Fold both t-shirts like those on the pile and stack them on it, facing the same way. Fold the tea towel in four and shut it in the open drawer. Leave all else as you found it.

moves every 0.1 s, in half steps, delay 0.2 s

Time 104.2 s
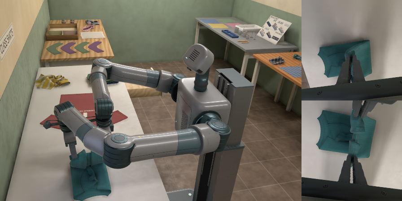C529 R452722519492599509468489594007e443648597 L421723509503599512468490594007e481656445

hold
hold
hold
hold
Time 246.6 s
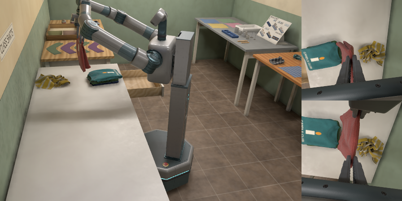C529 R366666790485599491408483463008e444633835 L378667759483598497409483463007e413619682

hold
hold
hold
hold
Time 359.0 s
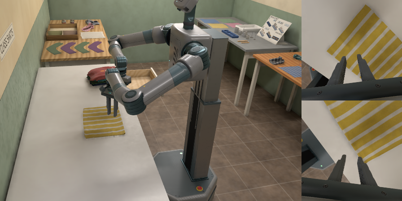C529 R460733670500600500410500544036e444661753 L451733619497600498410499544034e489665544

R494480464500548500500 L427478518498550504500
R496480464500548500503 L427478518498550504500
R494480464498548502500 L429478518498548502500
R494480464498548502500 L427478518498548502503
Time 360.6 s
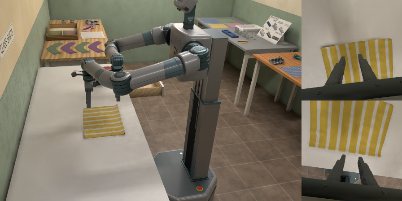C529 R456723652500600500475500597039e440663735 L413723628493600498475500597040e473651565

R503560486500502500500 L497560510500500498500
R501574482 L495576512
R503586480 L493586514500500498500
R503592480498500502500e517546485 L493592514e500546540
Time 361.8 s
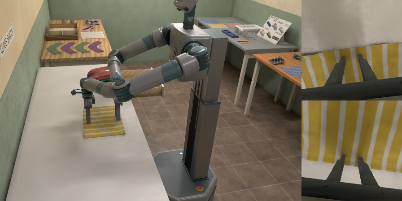C529 R456755645500600500475500597039e447680729 L410755633496600499475500597040e474668578

hold
hold
hold
R502498498
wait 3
R502500500 L502502498
R502502500 L502504498
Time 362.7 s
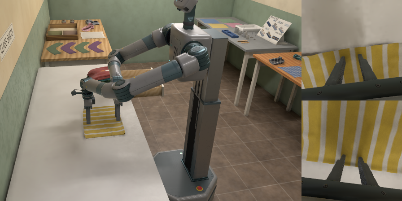C529 R456756645500600499475500597039e447680729 L410756633496600499475500597040e474668579

R502506500 L502506500
R502506500 L502506500
R502506498 L502506500
R502506500
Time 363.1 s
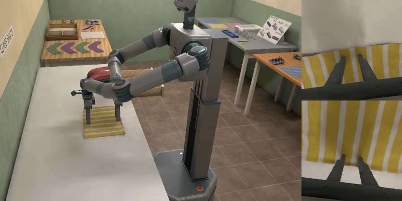C529 R456756645500600499475500597039e447681729 L410756633496600499475500597040e474668579

hold
R502504500500500500496 L502506500500500500495
hold
hold
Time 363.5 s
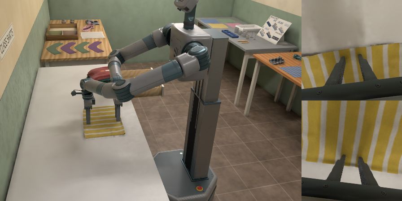C529 R456756645499600500475500597039e447681729 L410756633496600499475500597040e474669579

L504504498
R502504500500500500496 L504504498500498500496
hold
hold
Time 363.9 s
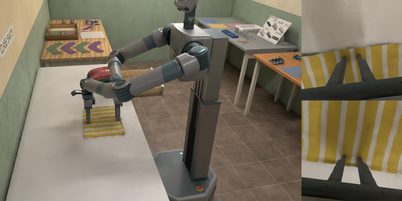C529 R456757645499600500475500597032e447681729 L410756633496600499475500597031e474669579

R502502500
R502502500500500500496 L502506498500500500496
hold
R502504500 L502504498
hold
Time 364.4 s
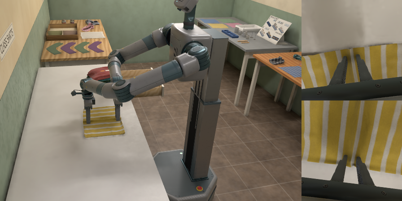C529 R456757645499600500475500597028e447681729 L410756633496600499475500597028e474669579

R502504500500500500496 L502504498500500500496
hold
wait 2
R502504500500500500495 L502506498500500500495
hold
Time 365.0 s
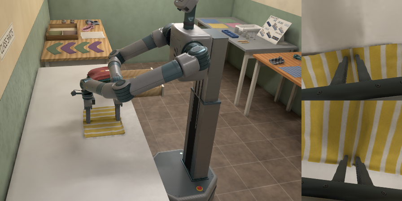C529 R456757645499600500475500597024e447681729 L410756633496600499475500597024e474669579

L504504498
hold
R502502500500500500496 L502504498500500500496
hold
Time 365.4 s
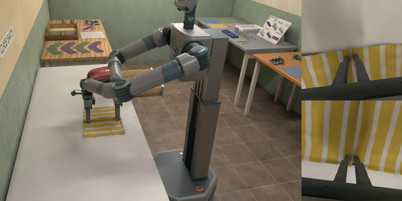C529 R456757645499600500475500597020e447681729 L410756633496600499475500597019e474669579

R502504500
hold
R502504500500500500496 L502506498500500500496
hold
L504504498
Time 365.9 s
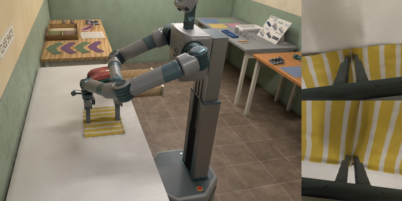C529 R456757645499600500475500597016e447681729 L410756633496600499475500597016e474669579

hold
R504504500500500500496 L502504498500500500497
L502504498500500500497
L502506498500498500497
hold
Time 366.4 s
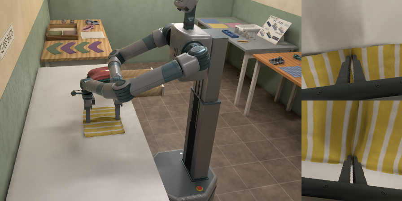C529 R456757645499600500475500597007e447681729 L410756633496600499475500597009e474669579

R504504500500500500497 L504504500500500500504
hold
R502504500500500500505
hold
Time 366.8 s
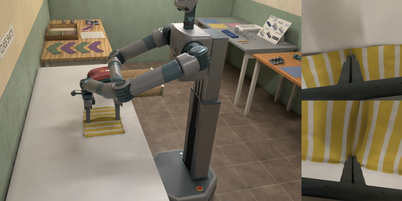C529 R456757645499600500475500597002e447681729 L410756633496600499475500597003e474669579

R502504500500500500495 L502504498500500500495
hold
L502506498
hold
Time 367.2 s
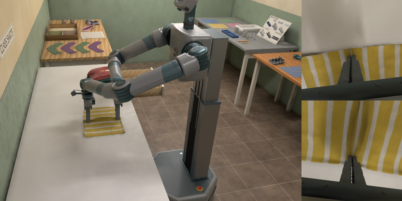C529 R456757645499600499475500597003e447681729 L410756633496600499475500597003e474669579

hold
L502504500
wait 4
R504486502500500498500 L502488498500498496500
R504468502502500498500 L502470498500498492500
R504452502 L500452498
R504442500 L502442498
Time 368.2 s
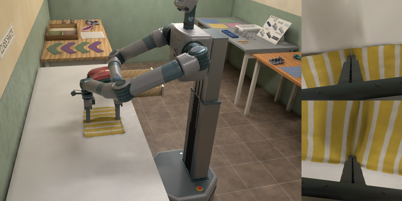C529 R456756645499600500475500597002e447681729 L410756633497600499475500597002e474669579

R504442500 L502440498
R504442500500500498500 L504442498
R502444500 L502442500
R502444500 L500442500
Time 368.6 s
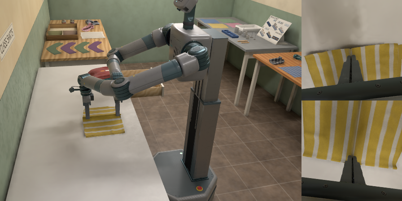C529 R456748645500600500475500597002e445677729 L409748633500600500475500597002e473665578

R502444500 L502442500
R502446500e486466495 L502446500
R502460500 L502460498
L502478500
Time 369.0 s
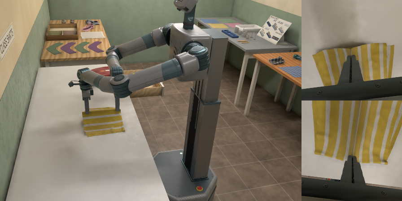C529 R456739645501600500476500597002e443673729 L409739633500600500475500597002e472660576

hold
hold
hold
R504502500 L502500500
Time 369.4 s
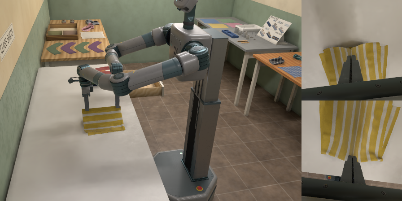C529 R456734645501600500475500597002e442669729 L409734633500600500475500597002e471657575

R504518500500500502500 L502518498502500498500
R504538498500500504500 L502538498502502496500
R504554498500498506500 L502554500502502494500
R502556498498498508510 L500554500502502496510
R502540500498500506508 L500538502500500498508
